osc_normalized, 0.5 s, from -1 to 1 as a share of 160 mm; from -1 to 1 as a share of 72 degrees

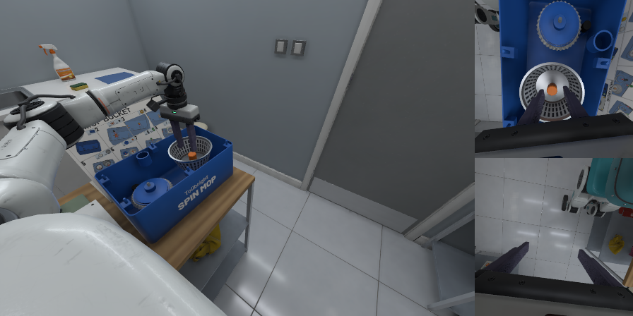R 301 -301 321, 0 0 -100, 0 100 0, 128. L 476 512 173, 1 0 -100, -19 98 0, 49. Base. Head 34 40. Camera 140 48 567, 63 43 -65, 56 -83 0

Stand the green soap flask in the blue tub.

[0.000, 0.000, 0.000, 0.000, 0.000, 0.000, -1.00, -0.410, 0.246, 0.262, 0.000, -0.001, 0.243, 0.24, 0.000, 0.000, 0.000, 0.000, 0.000]
